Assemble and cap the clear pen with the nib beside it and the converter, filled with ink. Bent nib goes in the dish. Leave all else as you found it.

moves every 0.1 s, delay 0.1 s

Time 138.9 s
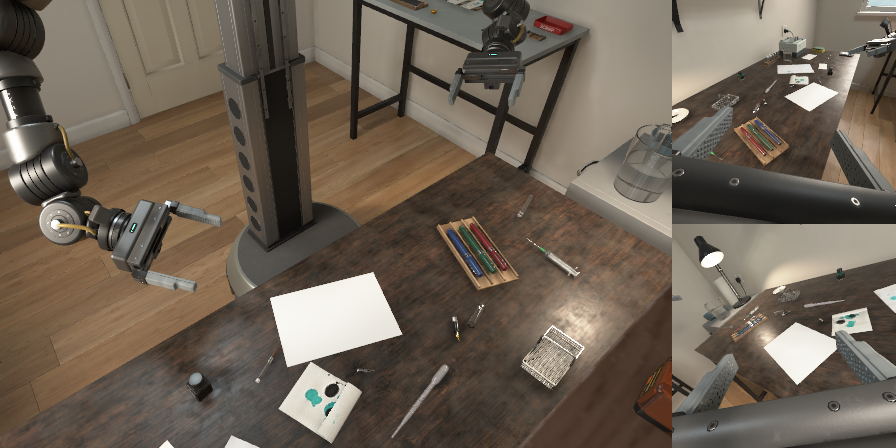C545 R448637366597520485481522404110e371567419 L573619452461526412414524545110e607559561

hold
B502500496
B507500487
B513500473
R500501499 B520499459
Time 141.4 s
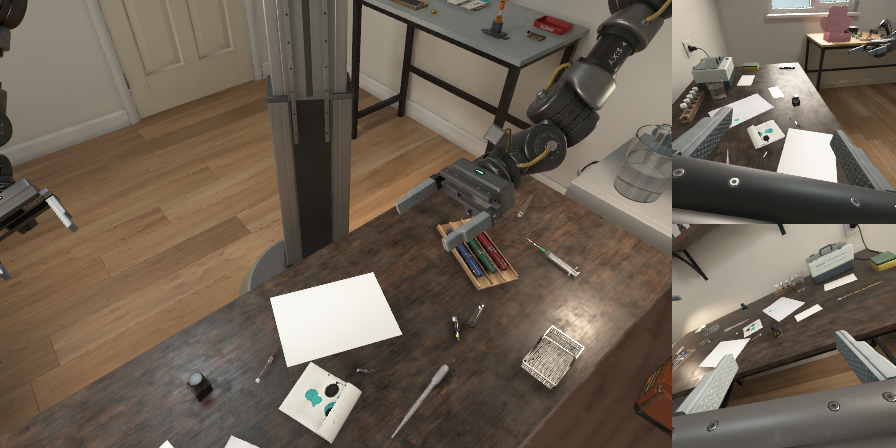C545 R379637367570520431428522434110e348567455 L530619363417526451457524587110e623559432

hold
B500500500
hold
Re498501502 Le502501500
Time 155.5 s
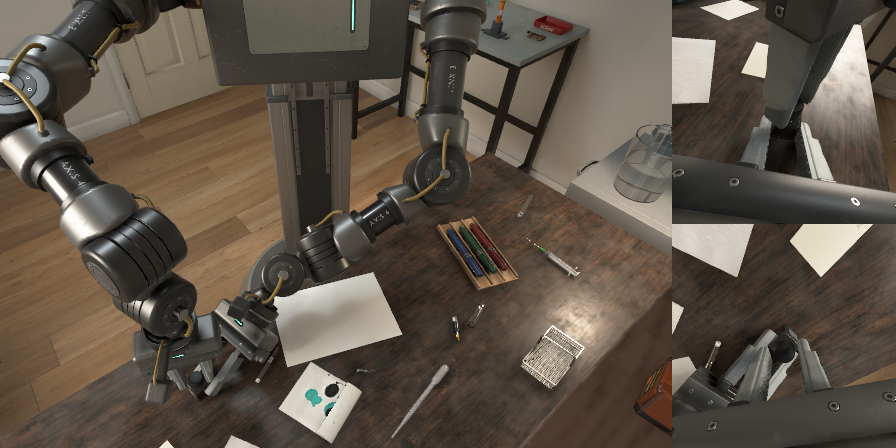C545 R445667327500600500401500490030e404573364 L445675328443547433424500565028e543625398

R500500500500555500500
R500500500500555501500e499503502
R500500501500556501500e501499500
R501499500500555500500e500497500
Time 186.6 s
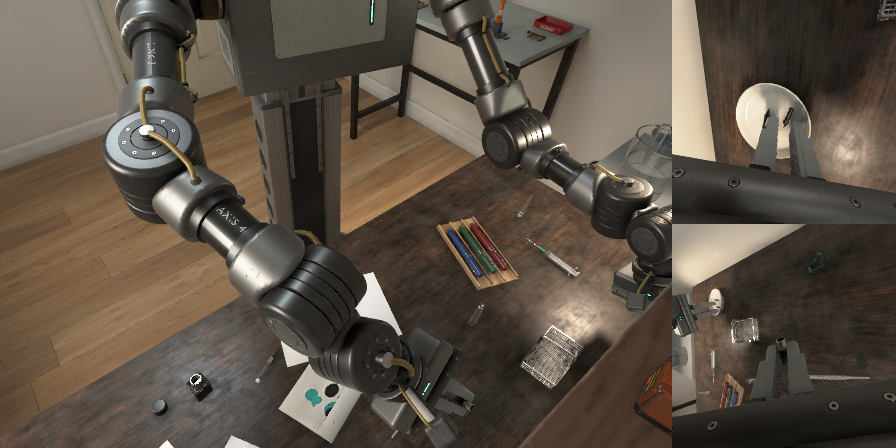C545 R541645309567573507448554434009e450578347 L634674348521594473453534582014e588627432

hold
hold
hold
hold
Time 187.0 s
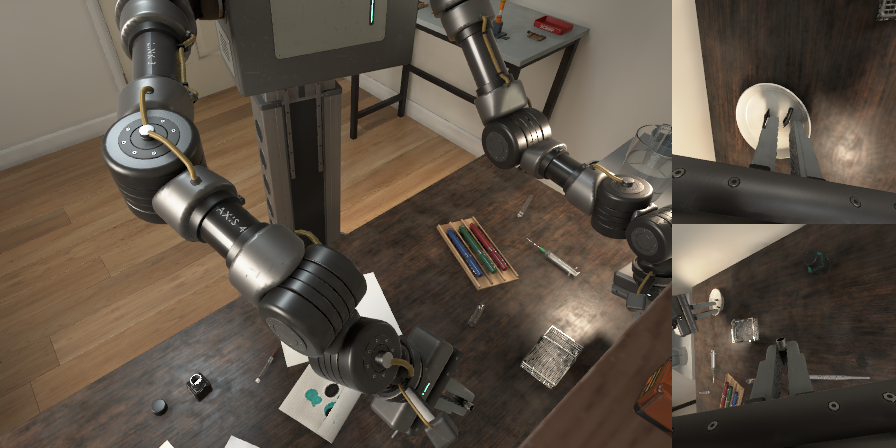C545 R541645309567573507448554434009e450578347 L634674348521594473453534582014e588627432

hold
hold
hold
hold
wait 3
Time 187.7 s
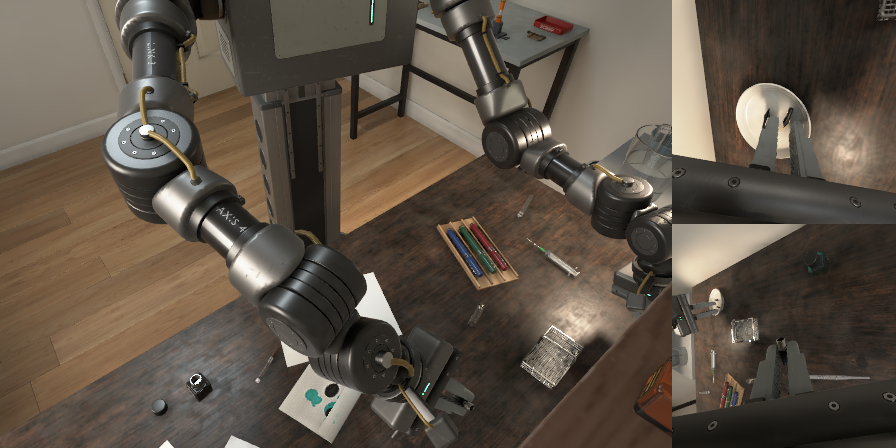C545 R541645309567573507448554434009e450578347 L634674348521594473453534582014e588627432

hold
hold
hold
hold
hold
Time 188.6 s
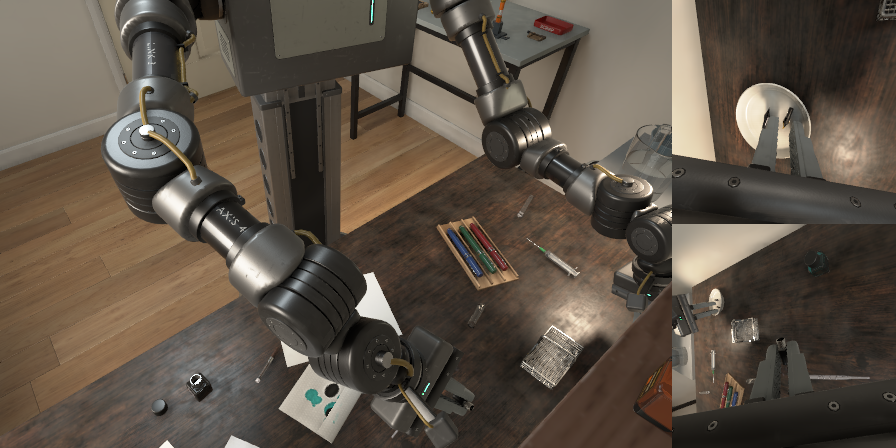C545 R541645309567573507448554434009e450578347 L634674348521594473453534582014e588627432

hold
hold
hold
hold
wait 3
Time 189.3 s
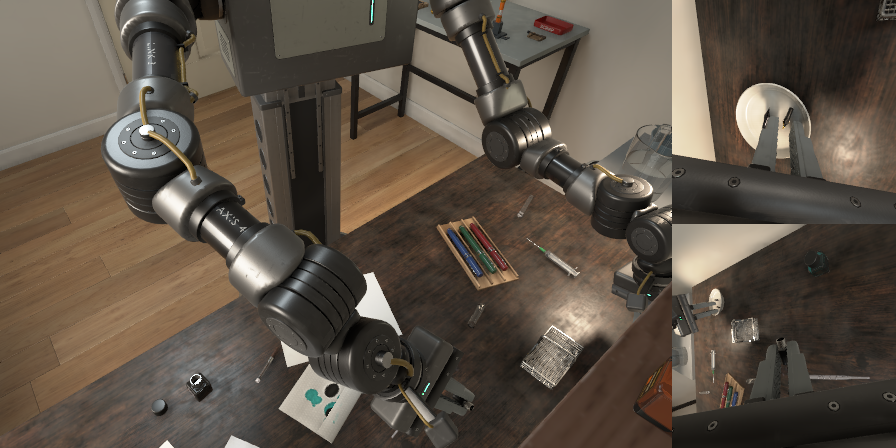C545 R541645309567573507448554434009e450578347 L634674348521594473453534582014e588627432

hold
hold
hold
hold
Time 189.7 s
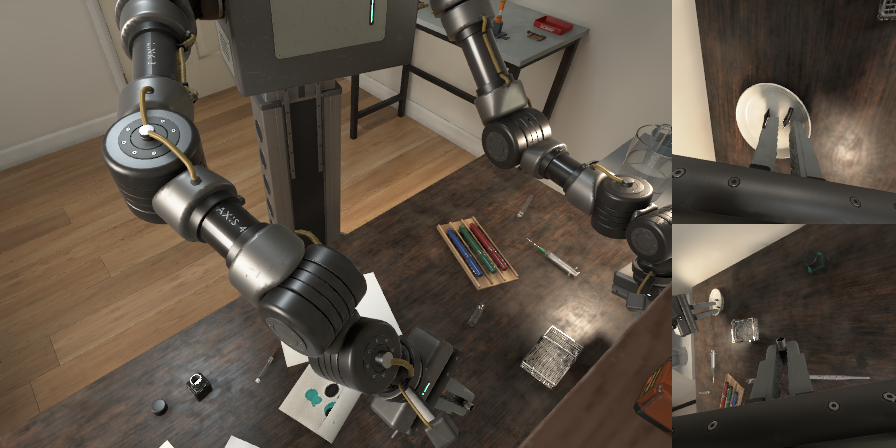C545 R541645309567573507448554434009e450578347 L634674348521594473453534582014e588627432

hold
hold
hold
hold
hold
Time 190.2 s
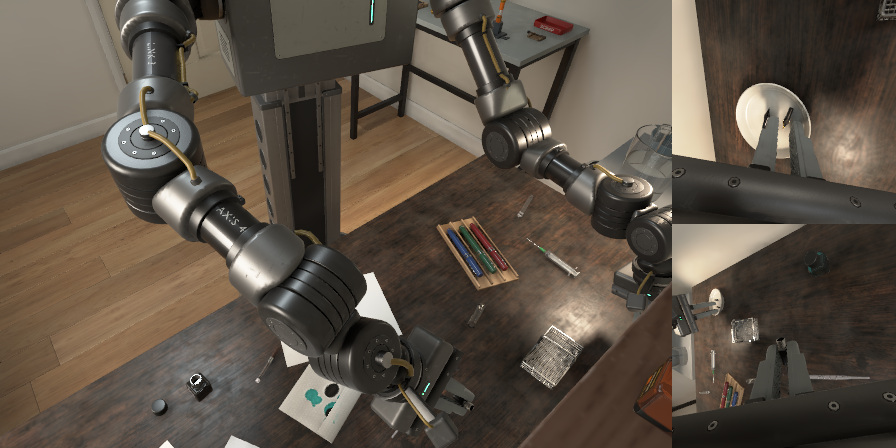C545 R541645309567573507448554434009e450578347 L634674348521594473453534582014e588627432

hold
hold
hold
hold
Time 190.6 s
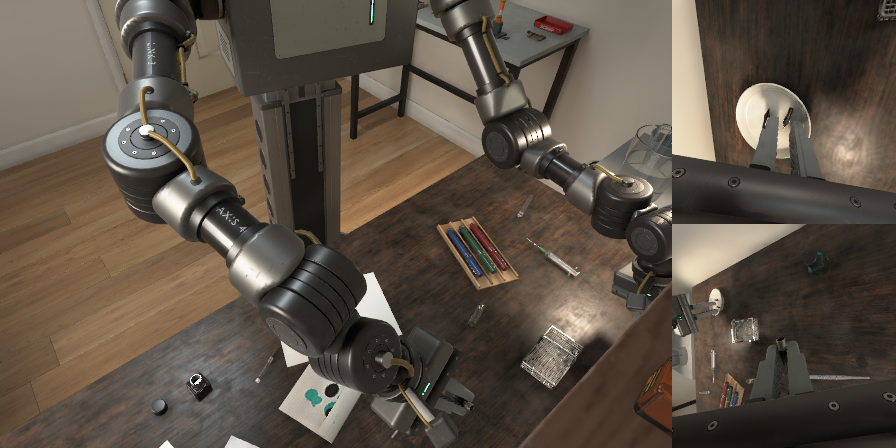C545 R541645309567573507448554434009e450578347 L634674348521594473453534582014e588627432

hold
hold
hold
hold
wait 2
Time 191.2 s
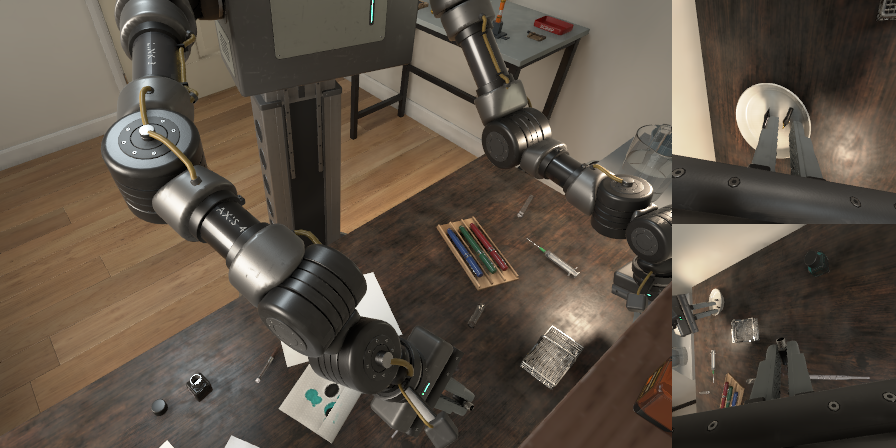C545 R541645309567573507448554434009e450578347 L634674348521594473453534582014e588627432

L498488502
L495474504
L488461503498501501500
L480457500497501501500
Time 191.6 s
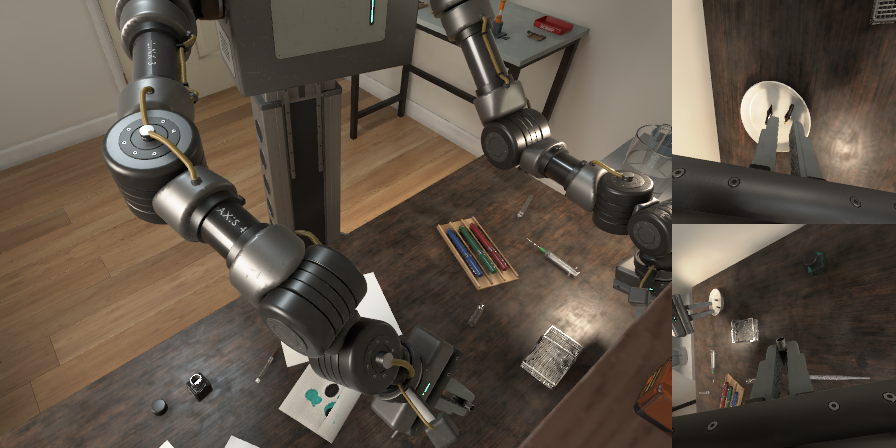C545 R541645309567573507448554434009e450578347 L632667349521594473453534581014e586629432

L468464491497501502500
L456477481496501502500
L449487474495502503500
L448492472495502503500
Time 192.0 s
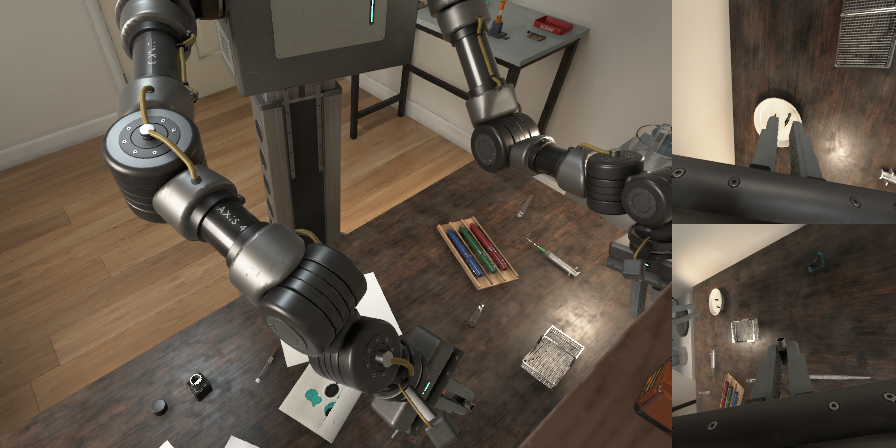C545 R541645309567573507448554434009e450578347 L618654344518593467454538580014e579629429

L448492471494502503500
L448493472494502503500
L447494472494503503500
L448494471494503503500
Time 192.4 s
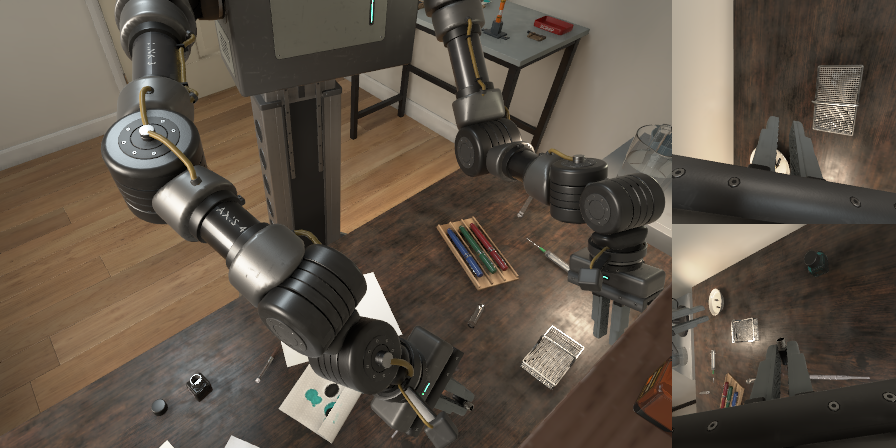C545 R541645309567573507448554434009e450578347 L597651333513590459454542579014e569629425

L448493471494502503500
L449493472495502503500
L452493474496502502500
L458495477496501501500
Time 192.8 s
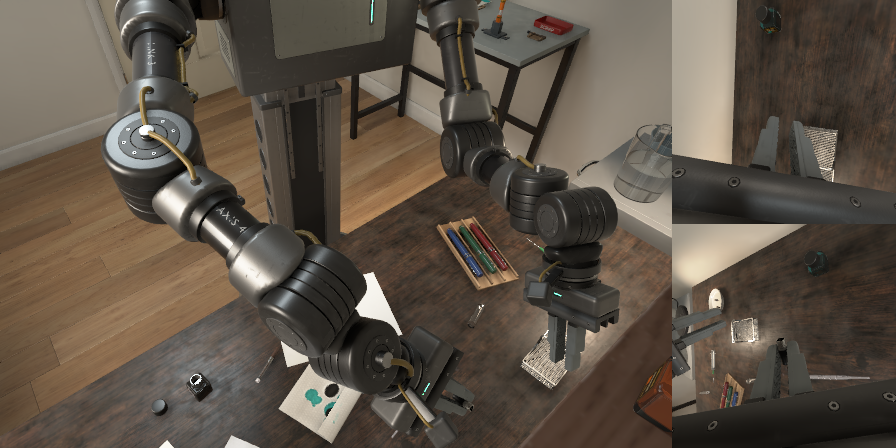C545 R541645309567573507448554434009e450578347 L576649321508588453455546577014e560625420

L468496482497501501500e491492491
L477497488
L489498494499500501500
L496499498
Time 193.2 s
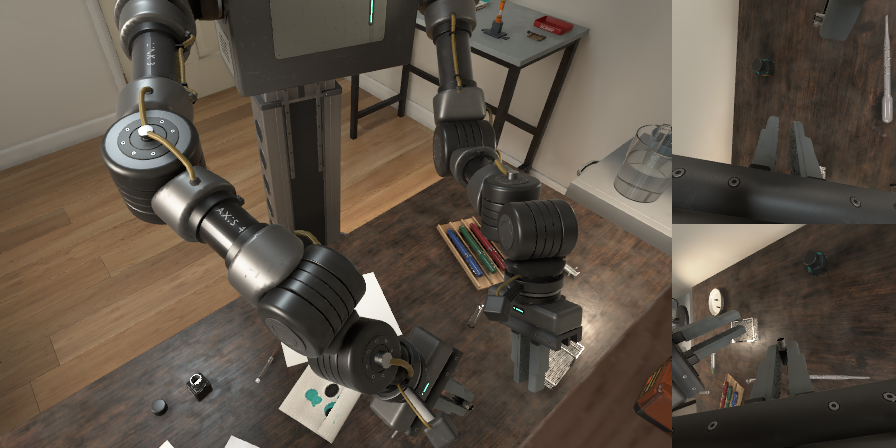C545 R541645309567573507448554434009e450578347 L563647315507586450456547576014e557622417

hold
hold
B500500496
B500500486
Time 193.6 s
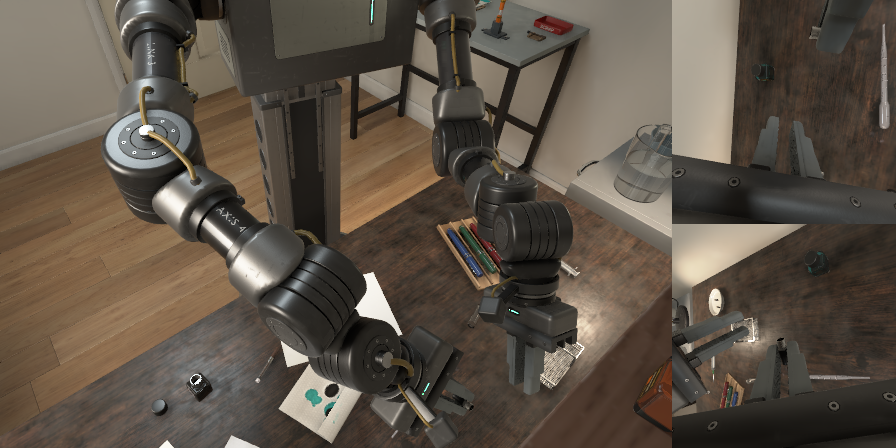C545 R541645309567573507448554434009e450578347 L563647314506586450455548576014e557623417

B500500470
R497500499 L498499500 B500500454
L496499499 B500500441
B500500432
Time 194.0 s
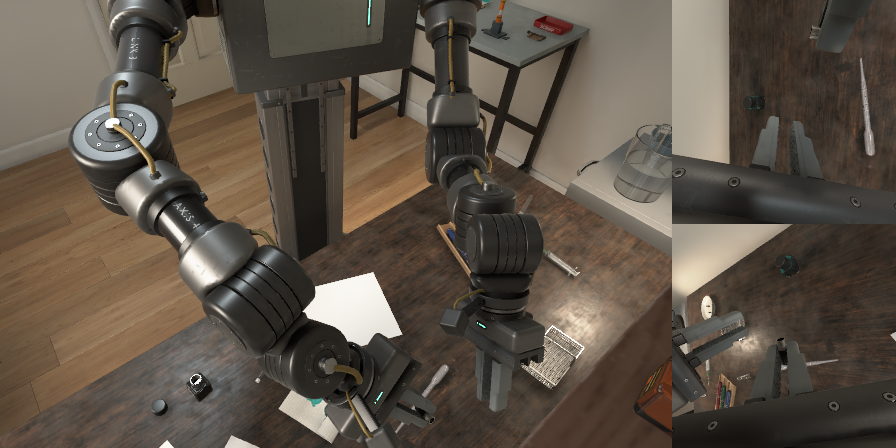C545 R519645303568574499440554441009e434578352 L542647306500586449464548580014e549622408

R499499501 L498500500500501500500 B500500428
R500499501 B500500426
B500500430
B500500435
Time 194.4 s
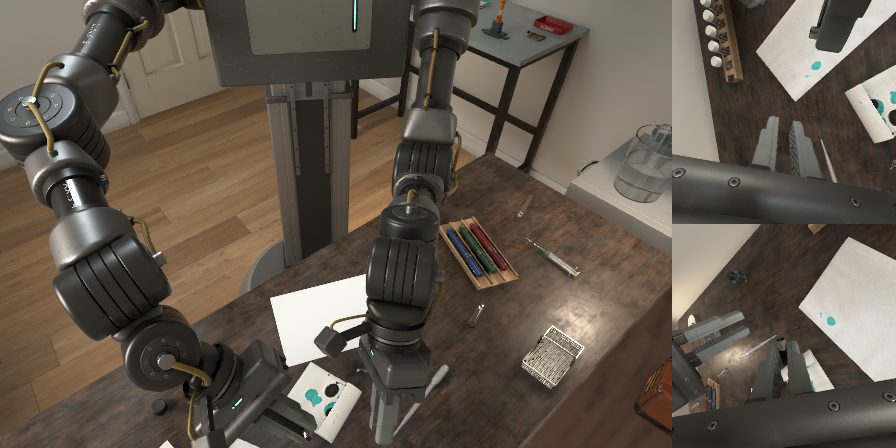C545 R481645300566573485429554455009e408578366 L504647298489586450483548586014e532622396

B500500446
L502499500 B500500459
B500500475
R503500500 L503500500 B500500490
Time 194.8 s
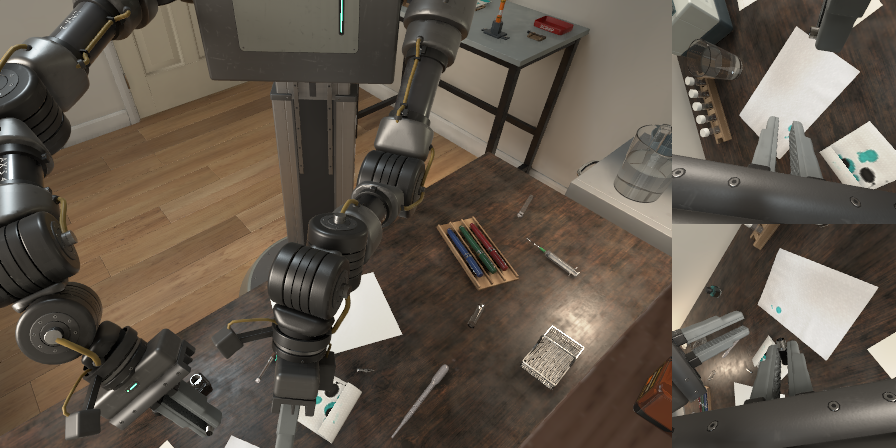C545 R458645302564573476424554464009e394578376 L480647297483586452494548588014e521622391

R504500500 L503500500500499500500
hold
hold
hold
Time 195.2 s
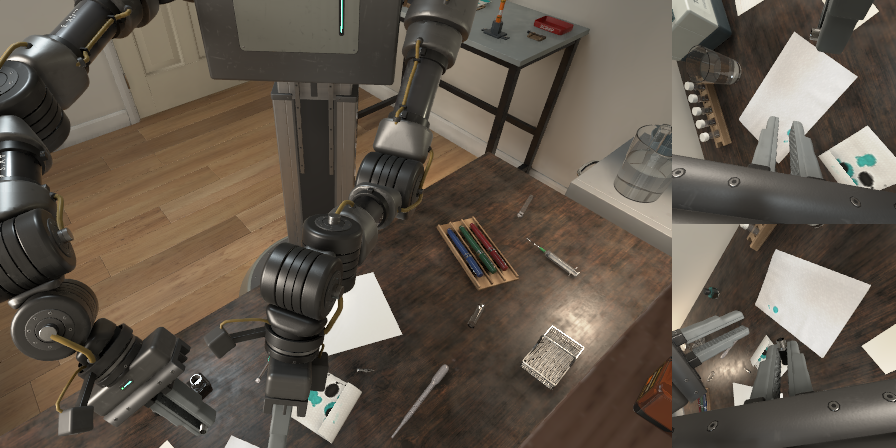C545 R459645302564574476424554464009e394578376 L481647297483586452494548588014e522622391

L500500501499501499500
L503501502497506496500
R501500500 L506502504494512492516
L508503506490519486500
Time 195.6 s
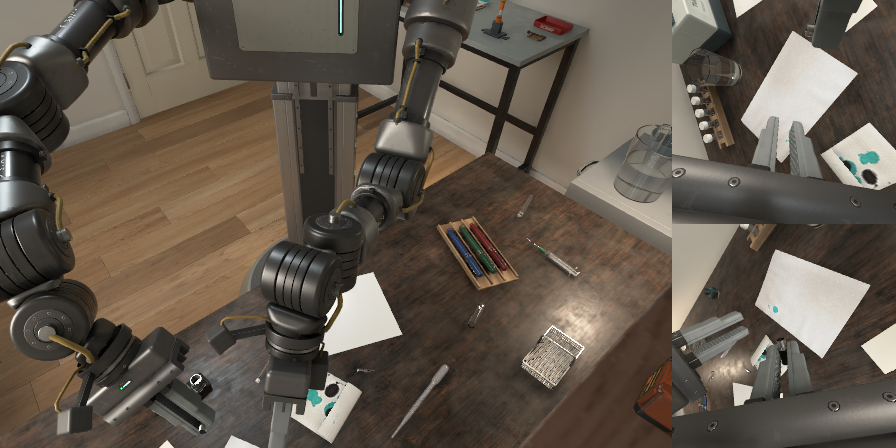C545 R458645302564573476424554464009e394578376 L482647298484585450503551586014e524624392

L509503508488524482500
L510503508487527479500
L510503508487527478500
L509503508488527477500
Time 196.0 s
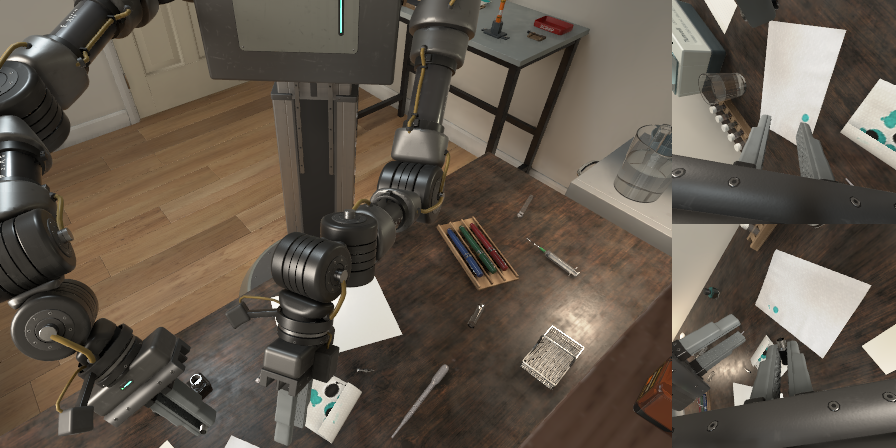C545 R459645302564573476424554464009e394578376 L486649301487579440547558566030e535630394

L508503508489526477500
L508502507489525476500
L508502507490525476500
L508502507490525474500e535490490
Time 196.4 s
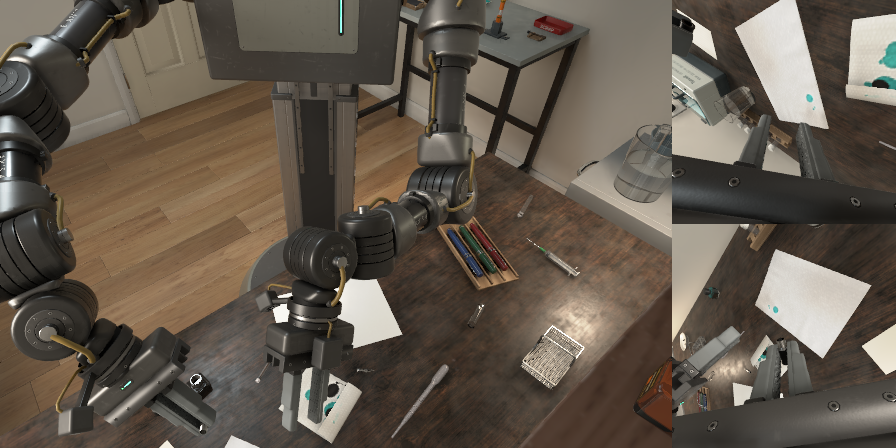C545 R459645302564573476424554464009e394578376 L489650304490572431583544533030e549630393

L507502507491524474500e533485488
L508502506492523474500e530482487
L507502507493523473500
L507501507493522472500
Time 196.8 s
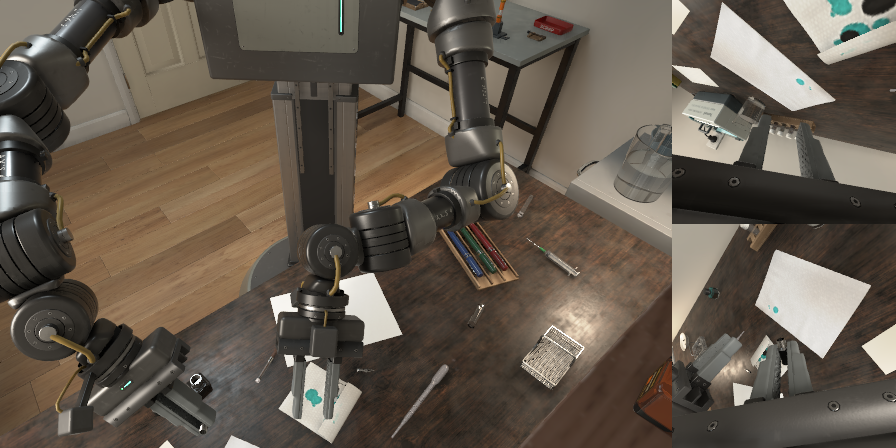C545 R459645302564573476424554464009e394578376 L492651307492566426599511499030e562623388

L507501507493523471500
L507501506494522472500
L507502507495522472500
L507502507496521471500
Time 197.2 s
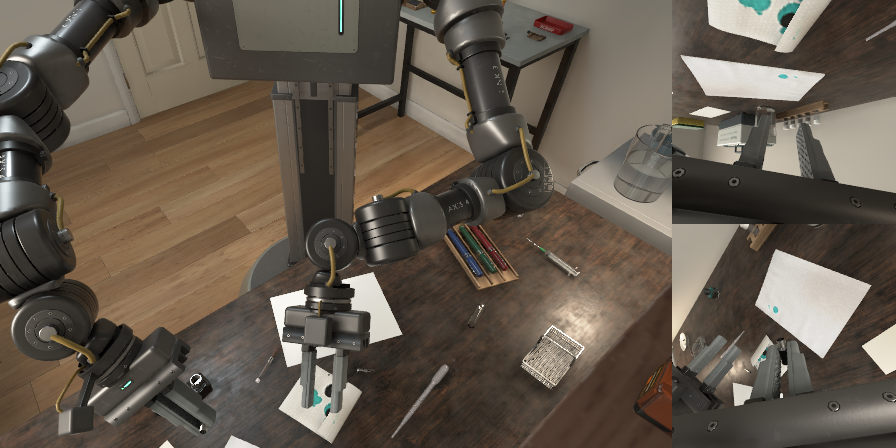C545 R459645302564573476424554464009e394578376 L495651309493562422590470469030e569614382

L507501507497521470500
L506501507497521470500
L506501507498521470500e502479488
L506501507498521470500
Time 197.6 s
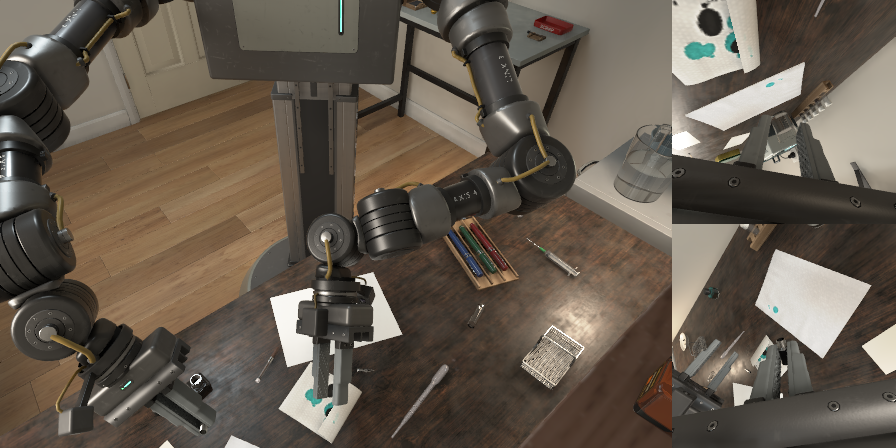C545 R459645302564573476424554464009e394578376 L498652312495560420557436449030e572605377

L506500507499521470500
L506501508500521470500
L507501507501521469500
L506501507502521470500
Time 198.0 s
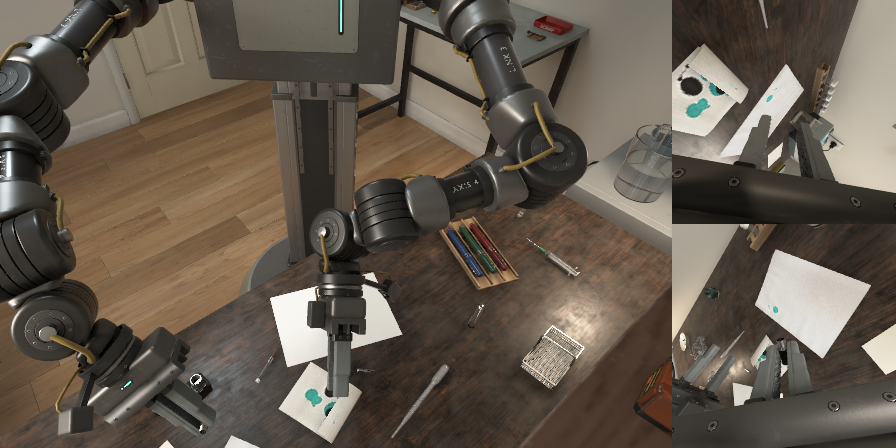C545 R459645302564573476424554464009e395578376 L500652315497560420508421440030e571599374

L506501508503521470500
L505500508503521470500e490490492
L505500508504521471500e488487491
L506500507505522471500
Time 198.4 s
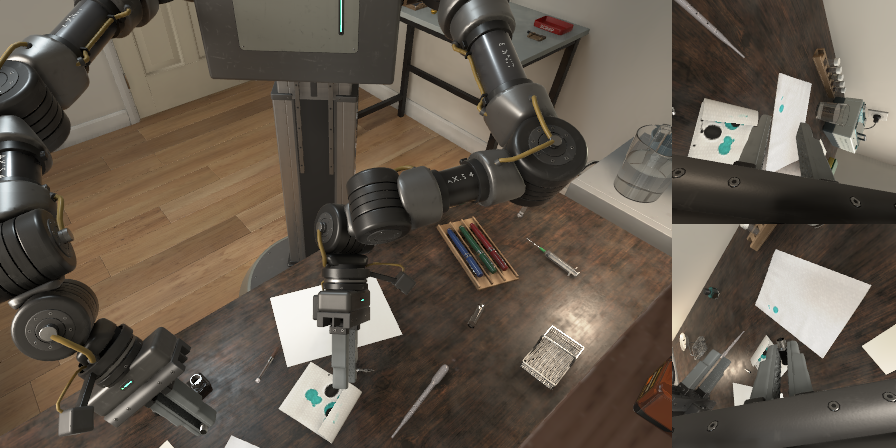C545 R459645302564573476424554464009e395578376 L503652318499564423457430443030e568595371

L506500508506523471500
L505500508506523472500
L505500508507523473500e487470488
L505499508508524474500e487455485
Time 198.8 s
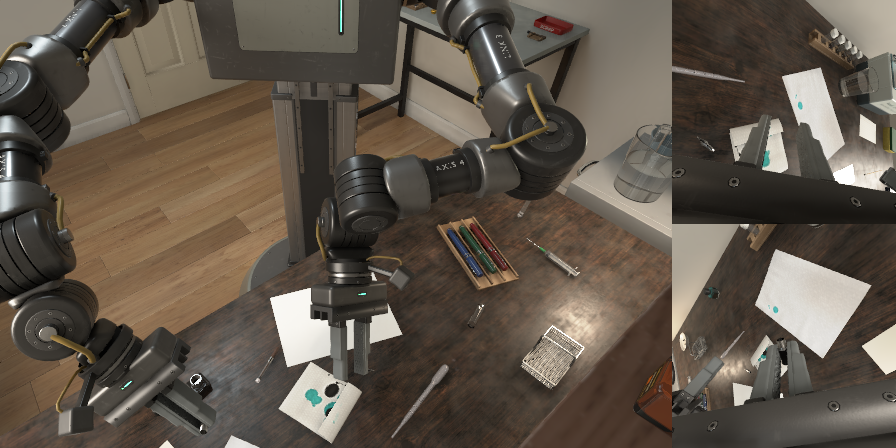C545 R459645302564573476424554464009e394578376 L505652322501570428418460460030e564586367

L506498508509524475500e486451487
L506499509510525476500e491461492
L506499510511526476500
L506499510512527477500
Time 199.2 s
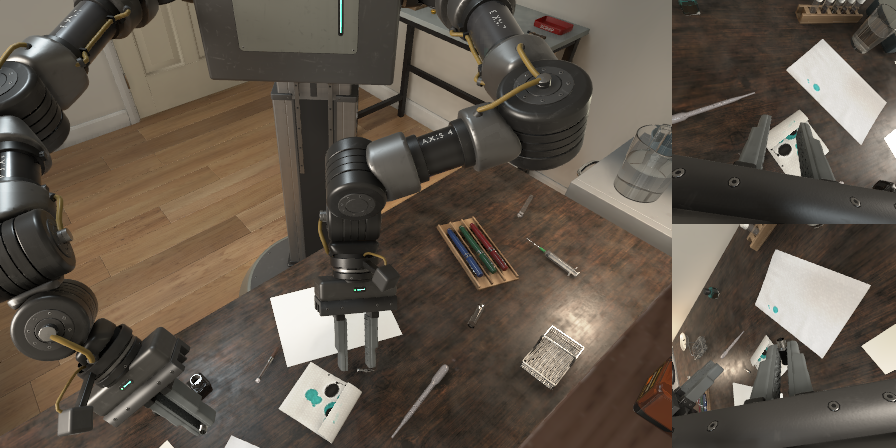C545 R459645302564573476424554464009e394579376 L507652325503577437401496490030e560570363

L505500509512528479500
L505500509513528481500
L506500510513529482500
L506500510514530483500
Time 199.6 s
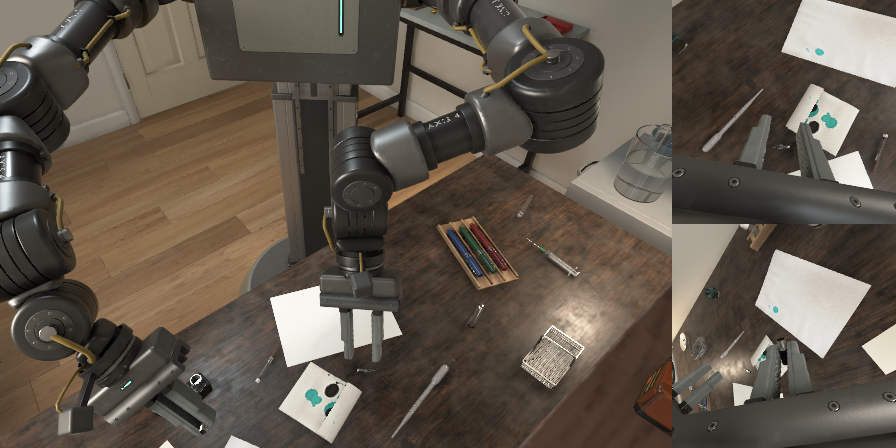C545 R459645302564573476424554464009e394578376 L510652329504586449407522531030e562564363

L506502510514530485500
L505502510515531487500
L505504510515532488500e503490500
L505506509516532490500e501491500
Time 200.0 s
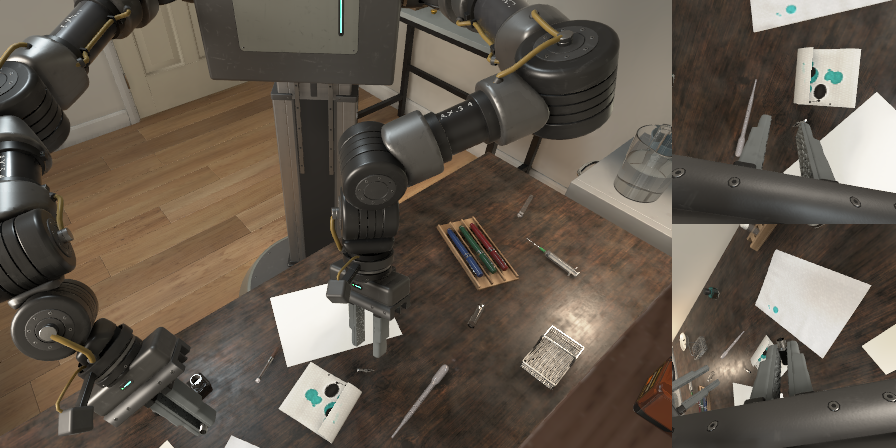C545 R459645302564573476424554464009e394578376 L512653333503594466436527571030e563560363

L505508507516532492500e501497500
L503511505517533495500e499504500
L502515503516532497500
L500515501515530499500
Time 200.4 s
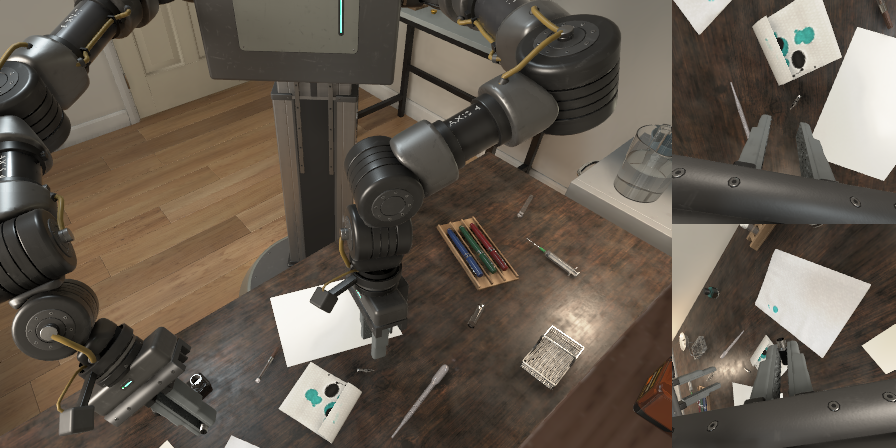C545 R459645302564573476424554464009e394578376 L513657335501599488476512596030e563561363

L500516500513526500500
L499517500508516500500
L500518500
L500513501
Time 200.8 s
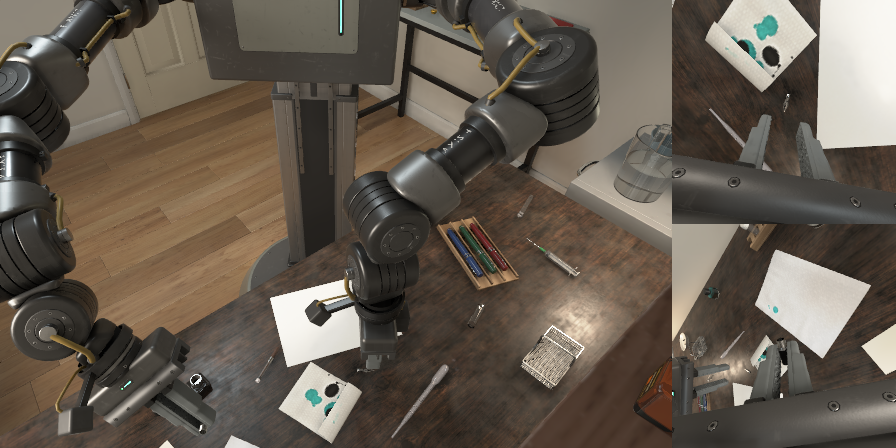C545 R459645302564573476424554464009e394578376 L513664335500600500501500600030e558564363

hold
hold
hold
L500509500500499500500
L499519500
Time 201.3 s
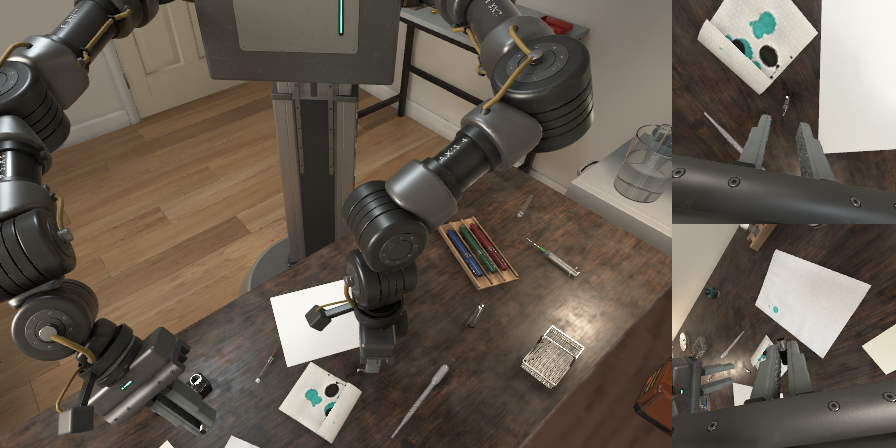C545 R459645302564573476424554464009e394578376 L513666335500600500500500600030e558566363

L500523501500499500500
L500520500
L500516500
L499511500
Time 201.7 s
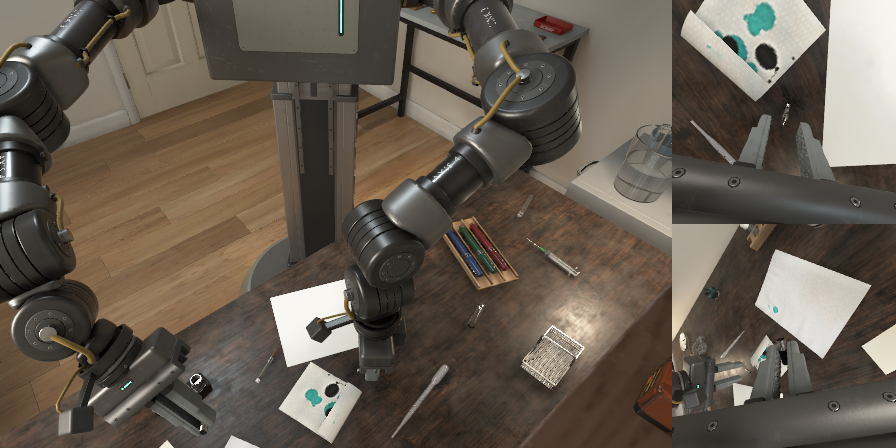C545 R459645302564573476424554464009e394578376 L513674335500600500499500600030e556572363

hold
hold
hold
hold
L500500500
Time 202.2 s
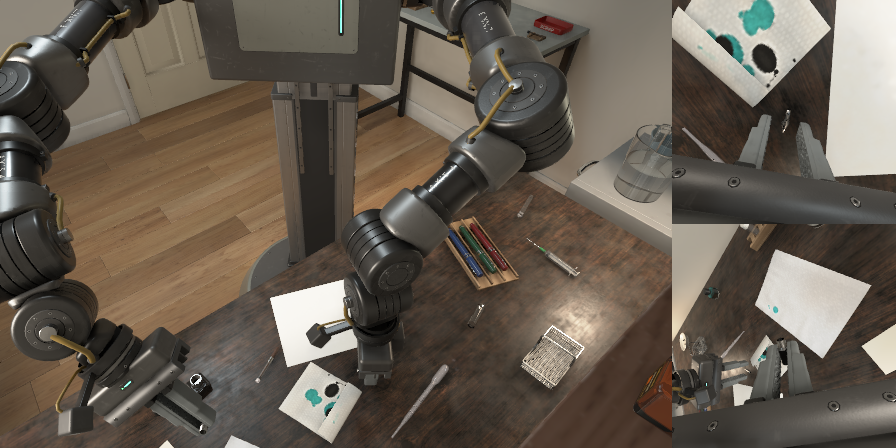C545 R459645302564573476424554464009e394578376 L513676335500600500499500600030e556573363

L500501500
L500502500
hold
L500501501
L500501501
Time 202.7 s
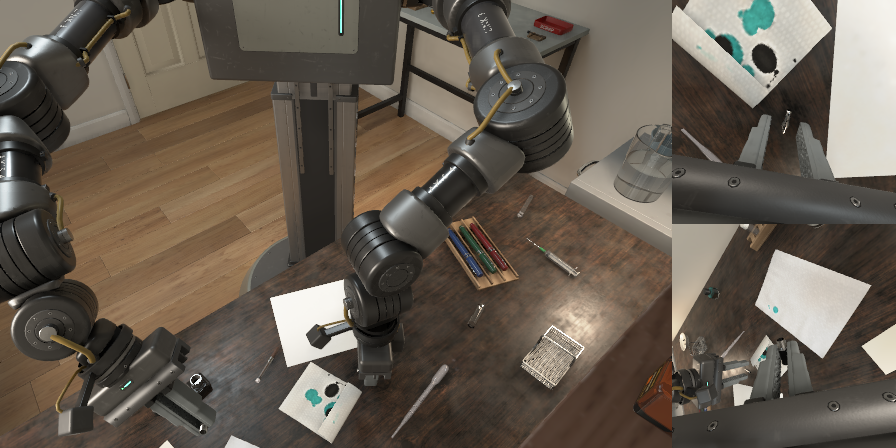C545 R459645302564573476424554464009e394578376 L513677335500600500499500600030e555574363

L500502500
L500500500
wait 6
L500499500500500500470
hold
hold
hold
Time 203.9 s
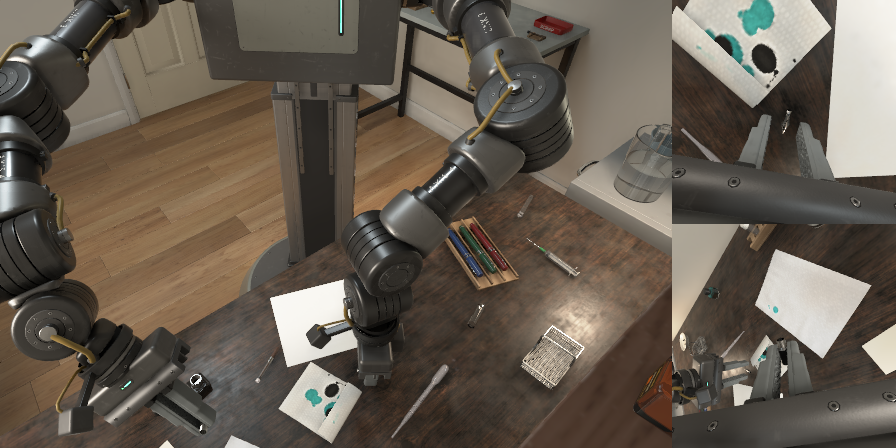C545 R459645302564573476424554464009e394578376 L513677335500600500499500600030e556573363

hold
hold
hold
hold
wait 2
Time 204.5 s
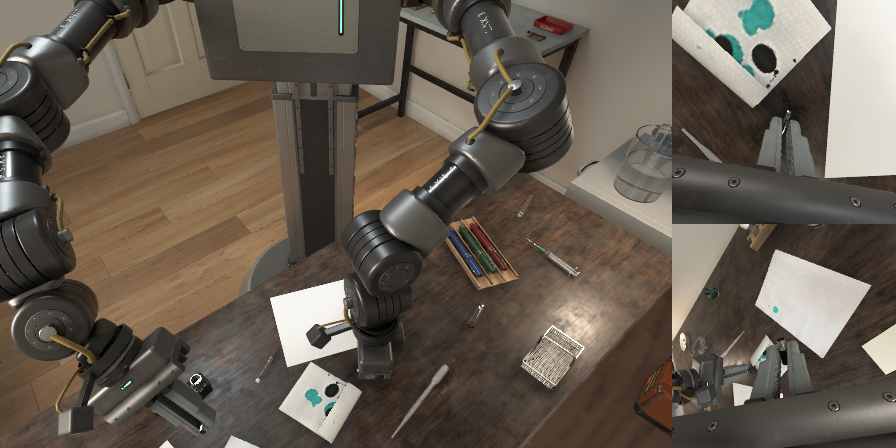C545 R459645302564573476424554464009e394578376 L513677335500600500499500600007e556573363

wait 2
L500489500
L500477500500499501500
L497463499498494505500
L490457499497489510500
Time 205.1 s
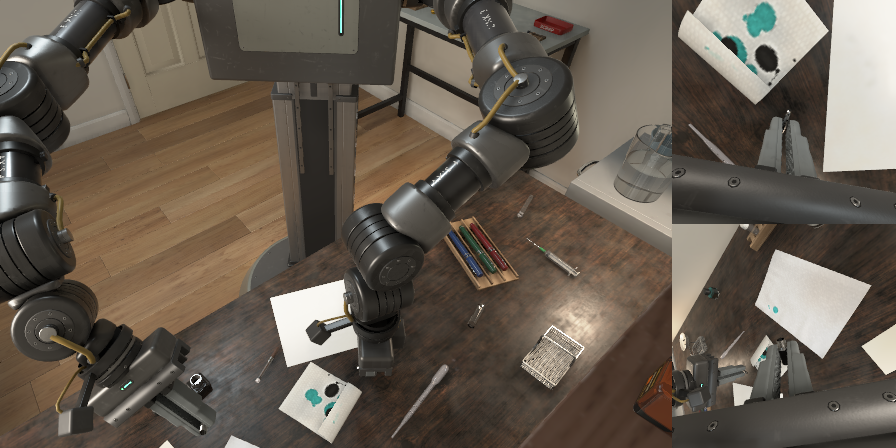C545 R459645302564573476424554464009e394578376 L513671335499600500498500600007e559568363

L473463495495483515500
L457477491496479519500
L447490489497477523500
L447495487498476524500
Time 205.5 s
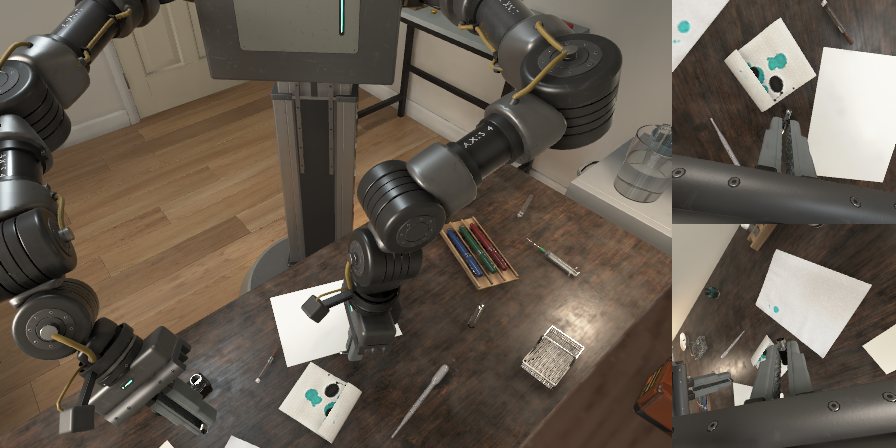C545 R459645302564573476424554464009e394578376 L500658333478597491473503596007e566568364

L448498488499476525500
L449497489500477526500
L448498489502479527500
L447497487504480528500
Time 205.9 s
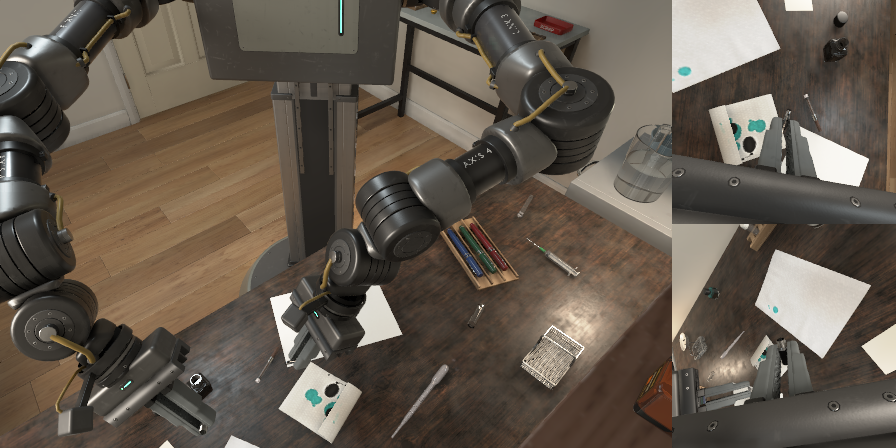C545 R459645302564573476424554464009e394578376 L479657328451585480444487582007e567581366

L447496483505482527500
L452493477505483526500
L469488471505487521500
L488486468504492515500
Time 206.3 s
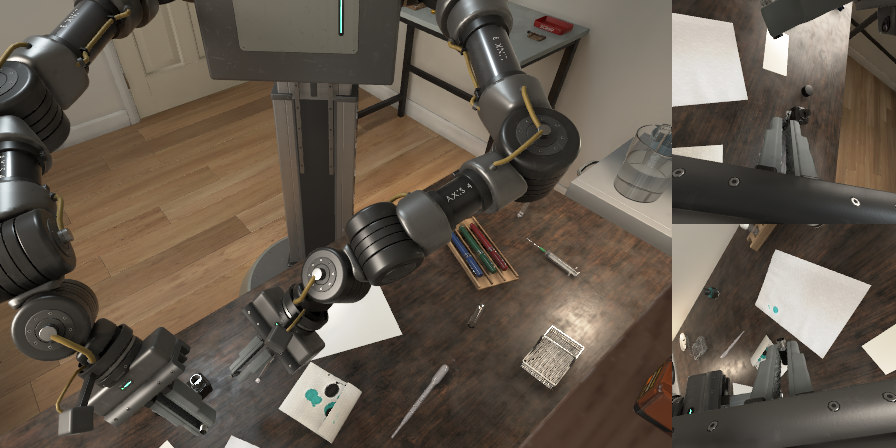C545 R459645302564573476424554464009e394578376 L459654321430565471436459565007e561594369

L500487471501496508500
L503491480500498503500
L502494489
hold
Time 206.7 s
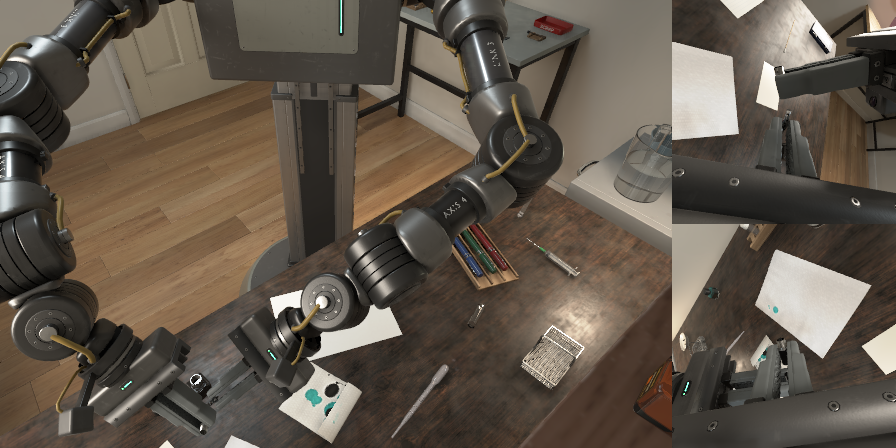C545 R459645302564573476424554464009e394578376 L458649310425558468437451560007e559594369

hold
hold
hold
L499500498
L498500496
